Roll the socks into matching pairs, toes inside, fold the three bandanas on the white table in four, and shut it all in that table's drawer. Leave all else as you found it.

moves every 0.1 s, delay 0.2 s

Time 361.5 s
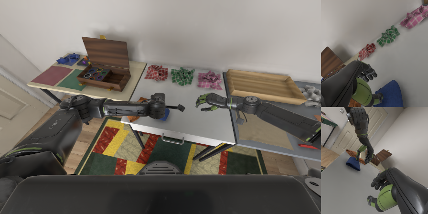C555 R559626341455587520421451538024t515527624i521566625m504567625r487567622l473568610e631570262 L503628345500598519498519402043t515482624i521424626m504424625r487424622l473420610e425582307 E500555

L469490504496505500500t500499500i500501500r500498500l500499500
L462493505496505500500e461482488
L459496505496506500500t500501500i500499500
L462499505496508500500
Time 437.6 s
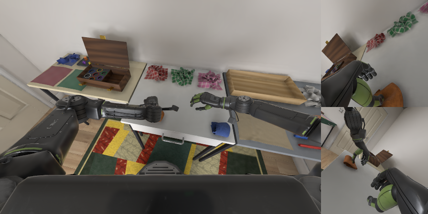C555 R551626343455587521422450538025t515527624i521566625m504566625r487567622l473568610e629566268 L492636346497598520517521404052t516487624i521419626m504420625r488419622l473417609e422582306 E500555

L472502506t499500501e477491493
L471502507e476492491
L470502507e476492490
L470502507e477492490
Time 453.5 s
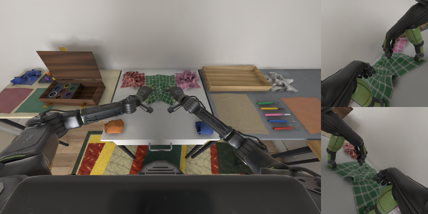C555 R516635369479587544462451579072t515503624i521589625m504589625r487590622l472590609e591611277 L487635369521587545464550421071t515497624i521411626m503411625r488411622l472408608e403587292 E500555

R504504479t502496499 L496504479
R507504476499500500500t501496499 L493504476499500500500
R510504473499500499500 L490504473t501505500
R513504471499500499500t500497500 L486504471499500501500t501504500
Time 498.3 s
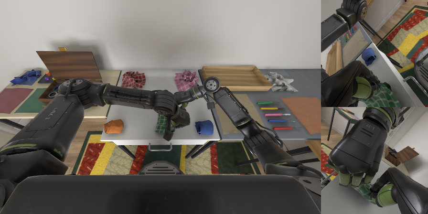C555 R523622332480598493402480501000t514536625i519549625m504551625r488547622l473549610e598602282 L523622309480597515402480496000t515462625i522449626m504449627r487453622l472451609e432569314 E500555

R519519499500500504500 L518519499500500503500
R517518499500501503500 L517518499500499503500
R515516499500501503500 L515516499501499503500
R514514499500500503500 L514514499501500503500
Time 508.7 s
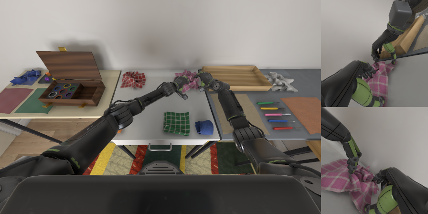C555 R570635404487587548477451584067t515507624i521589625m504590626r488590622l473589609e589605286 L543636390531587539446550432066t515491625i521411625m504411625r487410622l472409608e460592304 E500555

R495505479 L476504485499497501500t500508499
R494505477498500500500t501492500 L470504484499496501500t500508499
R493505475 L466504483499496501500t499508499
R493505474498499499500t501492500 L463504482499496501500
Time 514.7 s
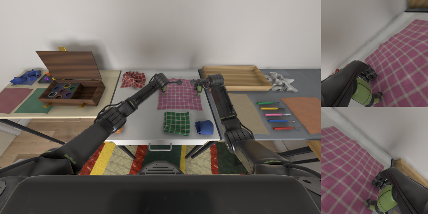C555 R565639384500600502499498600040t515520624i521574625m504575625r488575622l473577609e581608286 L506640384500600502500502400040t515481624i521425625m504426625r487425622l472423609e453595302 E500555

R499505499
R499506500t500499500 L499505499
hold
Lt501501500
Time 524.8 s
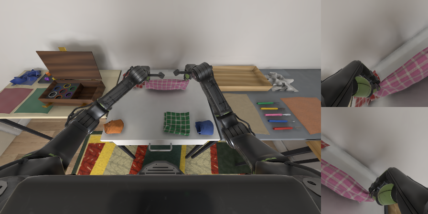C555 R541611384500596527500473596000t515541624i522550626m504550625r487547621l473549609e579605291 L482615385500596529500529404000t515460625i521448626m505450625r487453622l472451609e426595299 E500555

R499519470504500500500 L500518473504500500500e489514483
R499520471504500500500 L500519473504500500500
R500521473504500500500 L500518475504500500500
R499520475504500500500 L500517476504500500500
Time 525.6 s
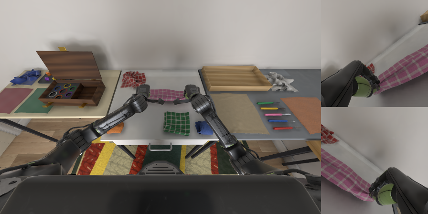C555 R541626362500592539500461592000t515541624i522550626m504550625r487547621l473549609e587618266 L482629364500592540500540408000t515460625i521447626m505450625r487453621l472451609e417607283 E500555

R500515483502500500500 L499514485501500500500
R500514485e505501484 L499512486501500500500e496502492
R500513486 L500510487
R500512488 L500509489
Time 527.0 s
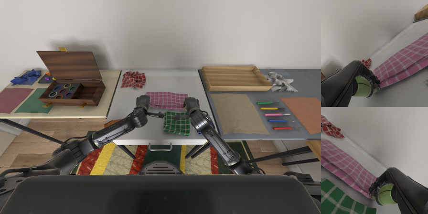C555 R541637351500591541499459591000t515542624i522550626m504550625r487548622l473549609e590621251 L482638354500591541500541409000t515460625i521447626m505450625r487452621l472451609e415612274 E500555

R500501497491500500500t500481502i500515500m500513501l502513499 L500500497492499500500t500520501i500484500m500487501l502485499
R500500496492500500500t500490500i500508499m500509500r501505498l502507499 L500500496492500500500t500510500i500491499m500491500r501493499l502493499
R500499495492500500500t500497500l501503499 L500499495492500500500i500497499
R500498495492500500500 L499498495492500500500
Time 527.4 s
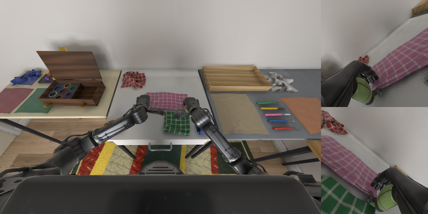C555 R541638349500595530499470595029t515525625i521569626m504567625r487571622l472571610e590620254 L482638353500595531501531405029t515476625i521431626m504433626r487431622l472428610e416611276 E500555

R499498494492500500500i500501500 L500498494492500500500
R499497494493500500500 L500498493493500500500
R500496493494500500500 L500497493494500500500
R500495493494500500500 L500495493494500500500
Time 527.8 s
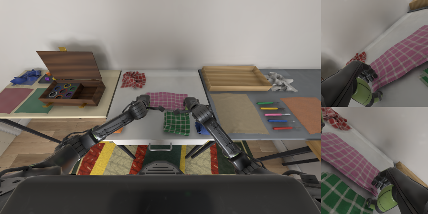C555 R541637346500598519499481598035t515522625i521572625m504572625r488572621l473574609e589619258 L482637350500598519500519402035t515479624i521428625m504428625r488428621l473426609e416610279 E500555

R500494492495500500500 L500494492495500500500
R500493492495500500500 L500492492496500500500
R500491493496500500500 L500491494496500500500
R499489496496500500500 L500490496496500500500
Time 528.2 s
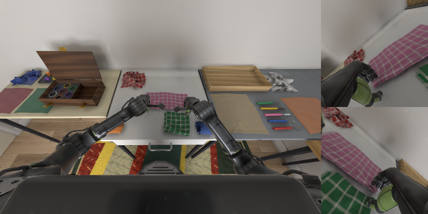C555 R541635343500599510499490599035t515522625i521572625m504572625r488572621l473574609e589619261 L482635347500599511500511401035t515479624i521428625m504428625r488428621l473426609e417609280 E500555

R499493498 L500493497497500500500
Le499495505
hold
hold
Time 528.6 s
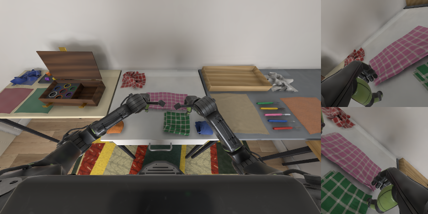C555 R541631341500600505499495600035t515522625i521572625m504572625r488572621l473574609e588618264 L482631345500600505501505400035t515479624i521428625m504428625r488428621l473426609e418608282 E500555

hold
hold
L500501500
hold
L500501500
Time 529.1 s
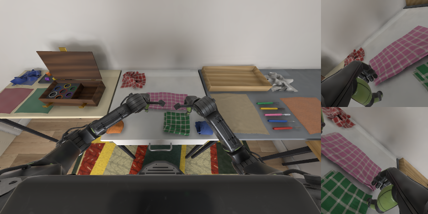C555 R541631341500600505499495600035t515522625i521572625m504572625r488572621l473574609e588618264 L482631345500600505501505400035t515479624i521428625m504428625r488428621l473426609e417607283 E500555

hold
hold
R500498504500496500500t500497500i500502500m500503500r500503500l500503500 L501498499500504501500t500502500i500498500m500497500r500497500l500498500
R499496508499492500500 L502496499500508501500
R499495510499491500500t500498500i500502500l500502500 L502495500501510501500l500498500
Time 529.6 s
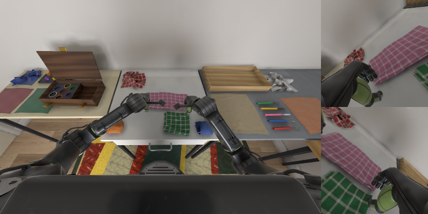C555 R541631341500600505498495600035t515522625i521572625m504572625r488572621l473574609e588618264 L482632345500600505500505400035t515479624i521428625m504428625r488428621l473426609e417607283 E500555

R498495511500491501500 L502495500501510501500
R498495511500490501500 L503495500500510501500
R498496511499488500500 L503495500500511501500
R497496512499487500500 L504495500500512501500
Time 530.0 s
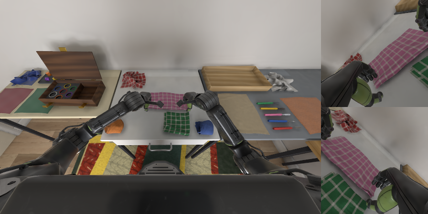C555 R540629346499600504485496599040t515519625i521574625m504575625r488575621l473577609e590616268 L483629345499600506485505401040t515480624i521426625m504426625r488425621l473423609e415605284 E500555

R496495513500487501500 L505495500500513501500
R495495514500486501500 L505495501500514501500
R494496514499485501500 L506495501501515501500
R493496514499484501500 L507496501501516501500
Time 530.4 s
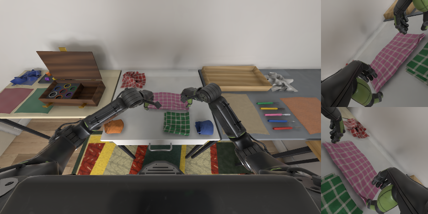C555 R539627352498600502466497594040t515519625i521574625m504575625r488575621l473577609e592612274 L485627346498600506467505406040t515480624i521426625m504425625r488425621l473423609e413603285 E500555

R493497515500484501500 L508497501500517501500
R492498514499483501500 L509497502500518501500
R491498514499482501500 L510498502500518501500
R491499514499482501500 L510499502501518501500
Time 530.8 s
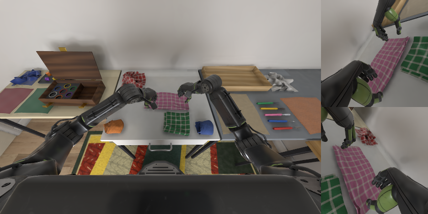C555 R536625358497600500445498583040t515519625i521574625m504575625r488575621l473577609e592608281 L489625347498600507445504417040t515480624i521426625m504425625r488425621l473423609e411599288 E500555

R490500513499481500500 L511501501501519501500
R489501512500481500500 L512502502502518501500
R488502512500482501500 L513502503502518501500
R487503511500483501500 L513503502502518501500
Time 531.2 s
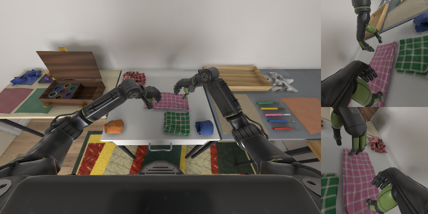C555 R532625364497600497423500564040t515519625i521574625m504575625r488575621l473577609e589603289 L493625348498600508424504435040t515480624i521426625m504425625r488425621l473423609e411596291 E500555

R486504510499483500500 L514504502502517501500
R486505509499484500500 L514505503502516501500
R486505508500484500500 L514505504502515500500
R486505507500485500500 L514505503501514500500
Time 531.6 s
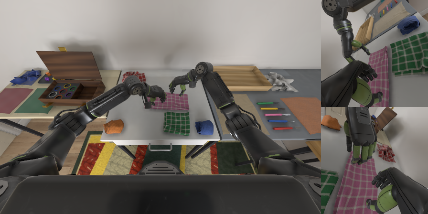C555 R526626369498600495409500542040t515519625i521574625m504575625r488575621l473577609e582598297 L499626349498599512410504457040t515480624i521426625m504425625r488425621l473423609e414594295 E500555

R486505506500487500500 L514506502501514501500
R487506506500488500500 L513506502502513501500
R488506505500489500500 L512506502501512500500
R488506504500489500500 L512506503501511500500
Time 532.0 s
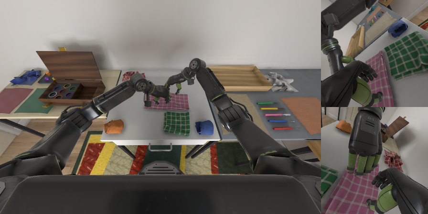C555 R520628372499600494402500522040t515519625i521574625m504575625r488575621l473577609e574592304 L506628351500599514403503478040t515480624i521426625m504425625r488425621l473423609e420592298 E500555

R489506504500490500500 L511506503501510501500
R489505504499491500500 L510506502501509501500
R490505503499491500500 L510505501501508500500
R494503500 L506504500501505500500
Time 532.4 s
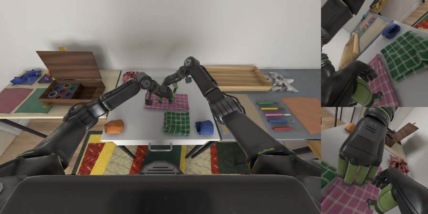C555 R515631375499600493400500506040t515519625i521574625m504575625r488575621l473577609e565586309 L511631353502599515400503494040t515480624i521426625m504425625r488425621l473423609e425592301 E500555

R498501499
R500501498501500500500 L500500499
hold
hold
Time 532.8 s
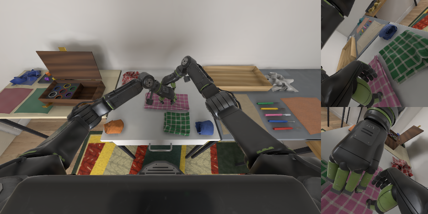C555 R513632375500600493400500500040t515519625i521574625m504575625r488575621l473577609e559582311 L513632353502599516400502500040t515480624i521426625m504425625r488425621l473423609e429591302 E500555

R500506498 L499507498
R500512497 L497514497
R499515497 L497517497
R499514498 L498515498
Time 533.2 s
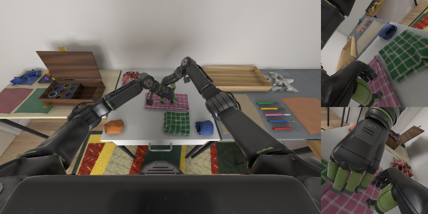C555 R513634375500600493400500499040t515519625i521574625m504575625r488575621l473577609e560583311 L513633353502599516400502500040t515480624i521426625m504425625r488425621l473423609e429592302 E500555

R500511498 L499512499
R500508498 L500510499
hold
hold
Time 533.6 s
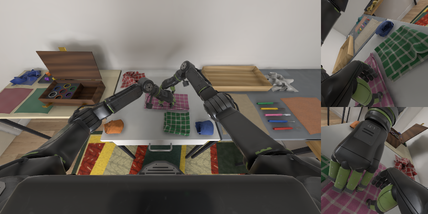C555 R513639375500600493400500500040t515519625i521574625m504575625r488575621l473577609e558584311 L512639352502599516400502500040t515480624i521426625m504425625r488425621l473423609e428594300 E500555

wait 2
R500501499
L500500499
hold
L500500499
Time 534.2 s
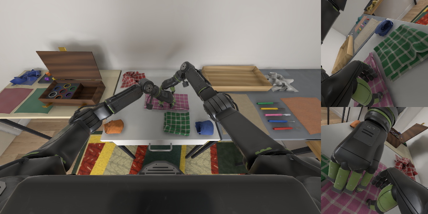C555 R512639375500600493400500500040t515519625i521574625m504575625r488575621l473577609e558584311 L512640352502599516400502500040t515480624i521426625m504425625r488425621l473423609e429595300 E500555

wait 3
R500502498 L500502499
R500504498 L500503500
R500505498 L500504500
R501504498 L500504499
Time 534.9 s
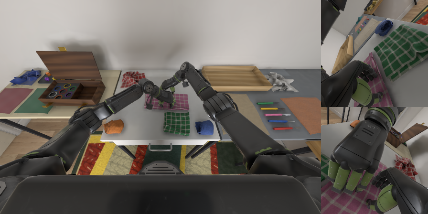C555 R512640375500600493400500500040t515519625i521574625m504575625r488575621l473577609e558584311 L512640352502599516400502500040t515480624i521426625m504425625r488425621l473423609e429595300 E500555

R501505498m500500501 L500505499
L500505500
hold
hold
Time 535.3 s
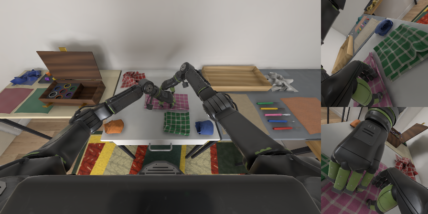C555 R512640375500600494400500500040t515519625i521574625m504574625r488575621l473577609e557584311 L512641353503599516400503500040t515481624i521426625m504425625r488425621l473423609e429595300 E500555

R501505498499500500500t500506500i500496500m500496501r500496500l500495500 Lt500495500i500505500m500505500r500505500l500504500
L500505499500500501500
Ri500496500m500495500r500495500l500495500 Li500505500m500505500
Rt500505500i500496500m500495500r500496500l500495500 L499505499500500501500t500496500i500505500m500505500r500504500l500504500
Rt500505500i500496500m500495500r500496500l500495500 Lt500496500i500505500m500505500r500504500l500504500
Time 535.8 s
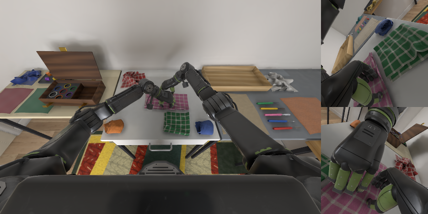C555 R512640375499600493400499500034t515522625i521571625m504571625r488572621l473573609e557583311 L512641353502599516400502500035t515479624i521429625m504429625r488428621l472426609e430595301 E500555

Ri500496500m500496500r500496500l500495500 Li500505500m500505500r500504500l500505500
Rt500506499i500496500m500496500r500496500l500495500 Lt500496500i500505500m500505500r500504500l500505500
Ri500496500m500496500r500496500l500495500 L498506499t500496500i500505500m500505500r500504500l500506500
Rt500505500i500496500m500496501r500496500l500495500 Lt500496500i500506500m500505500r500504500l500506500
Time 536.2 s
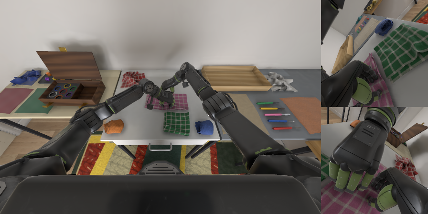C555 R512640375500600493400500500025t515526625i521567625m504565625r488567621l472567609e557583311 L512640353502599516400502500025t515474624i521433625m504435625r488433621l472431610e429595301 E500555

R500504498i500496500m500497501r500496500l500495500 Lt500496500i500506500m500505500r500504500l500506500
Rt500503500i500496500m500497501r500496500l500495500 Lt500496500i500506500m500505500r500504500l500506500
Rt500505500i500495500m500496500r500496500l500495500 L498505499t500496500i500506500m500505500r500504500l500506500
R501505498t500505500i500495500m500496500r500496500l500495500 Lt500496500i500506500m500506500r500504500l500506500
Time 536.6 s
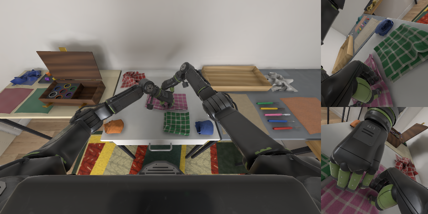C555 R512640375500600493400500500016t515531624i521562625m504560625r488563621l472561609e557583311 L512640353503599516400503500015t515470624i521438626m504441625r488438621l472438610e429595301 E500555

Rt500505500i500495500m500496501r500496500l500495500 L498506499t500496500i500507499m500506499r500504500l500506500
Rt500506500i500495500m500496501r500496500l500495500 Lt500496500i500507499m500506499r500505500l501506500
Rt500506500i500495500m500496501r500496500l500495500 Lt500495500i500506499m500506499r500505500l501506499
Rt500506499i500494499m500495500r500495500l501495500 Lt500494500i500502500m500505500r500505500
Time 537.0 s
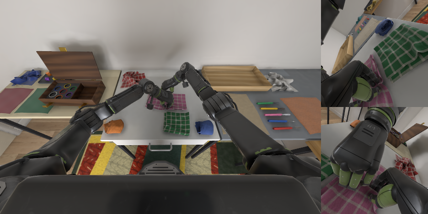C555 R512640375500600493400500500007t515534625i521556625m504556625r488558621l472555609e557583311 L512640353502599516400502500004t515466624i521445626m504447626r488443621l472446610e429595301 E500555

Rt499503499i500493499m500495500r500495500 L498505499t500495500i500500499r500505500
Rm500495500r500495500 Lt501490497i500506498m501503498r500506500
Rt500509497i499496498m500499499r500495500 Lt502483494i500511497m501505497
Rt501517495i499494497m500498498 L499506499t503478492i499514496m501507497
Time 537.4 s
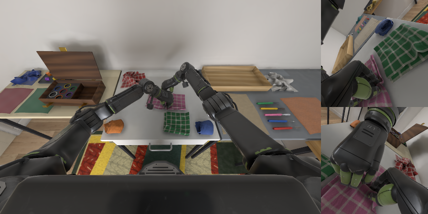C555 R512640375499600493400499499002t516536626i522553626m504551625r488552621l472549609e557583311 L512640353502599516400502500001t514465626i521447626m503451626r488449622l473451609e430595301 E500555

Rt501524492i499491496m500497497
Rt502525492
hold
Rm501495498
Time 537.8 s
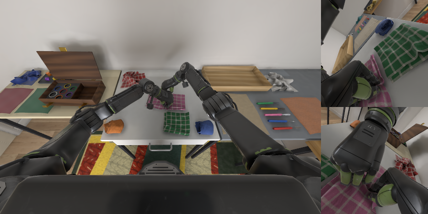C555 R512640375499600493400499500000t516535626i521550625m504550625r487547622l473548609e557583311 L512640353502599516400502500000t513464625i521450625m504451626r488453622l473451609e430595301 E500555

Rt501525491i498490496m501494498
R501504499 L498505498499500502500
R501502499 L497502497498499503500
R501499499500500499500 L498499497
R501496498 L499495498
R501491498 L499490498
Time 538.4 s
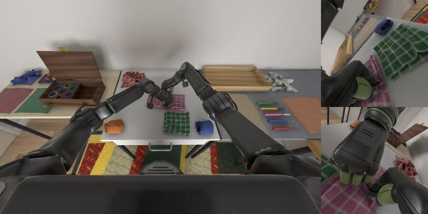C555 R512640375499600493400499500000t515536626i520550625m504550625r488547621l473548609e557583311 L512640353500599515400500499000t513464625i521450625m504451626r488453622l473451609e430594301 E500555

R501485498 L500485498
R500481499 L500482499m501507496
R500480499 L500481499
R500481499 L500481499
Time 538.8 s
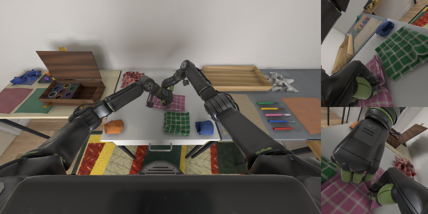C555 R512636374500600493400500500000t515536626i520550625m504550625r488547621l473548609e559584310 L512636352499599515400500499000t513464625i521451625m504451627r488453622l473451609e429593301 E500555

R500483498 L500483499
R500488499 L500488499
hold
L500500499
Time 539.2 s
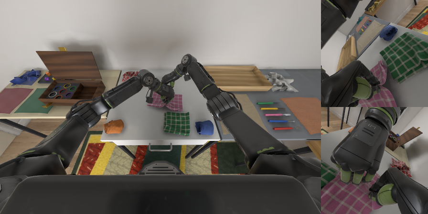C555 R512628374500600493400500500000t515536626i520550625m504550625r488547621l473548609e561583311 L512628352499599515400500499000t514464625i521451625m505451627r488453622l473451609e428590303 E500555

hold
hold
hold
R500493498 L500493499
R500486498 L501486498
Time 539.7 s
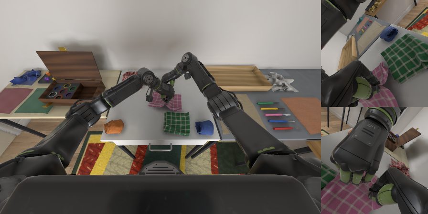C555 R512626374500600493400500500000t515536626i520550625m504550625r488547621l473548609e561582311 L512626352499599515400499499000t514464625i521451625m505451627r488453622l473451609e428589304 E500555

R500481498 L501481498501501500500
R500481497 L500481498
R500480497 L500480498
R500478495 L500478496
